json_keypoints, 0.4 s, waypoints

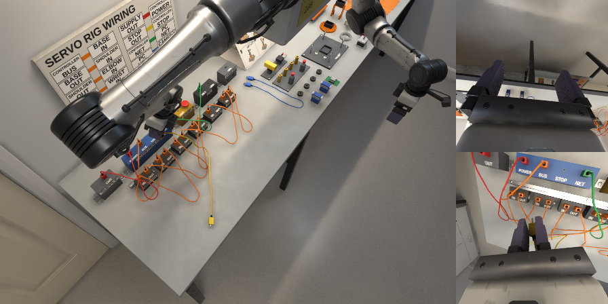R -165 -406 994, -20 -27 -94, -37 91 -18, 15. L 403 198 944, 0 0 -100, 0 -100 0, 94. Base. Camera 338 -688 1760, -32 40 -86, 79 61 0
{"right": {"points": [-141.1, -374.4, 1107.0, -158.4, -422.1, 996.8, -171.1, -390.4, 990.6]}, "left": {"points": [402.8, 197.8, 1064.0, 402.8, 140.7, 944.1, 402.8, 254.7, 944.0]}, "base": [0.0, 0.0, 0.000]}

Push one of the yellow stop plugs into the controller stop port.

{"right": {"points": [-258.4, -371.6, 1084.1, -260.0, -394.5, 965.9, -263.2, -374.8, 963.9]}, "left": {"points": [402.9, 197.5, 1063.7, 402.8, 140.5, 943.7, 402.9, 254.5, 943.7]}, "base": [0.0, -0.2, 0.000]}
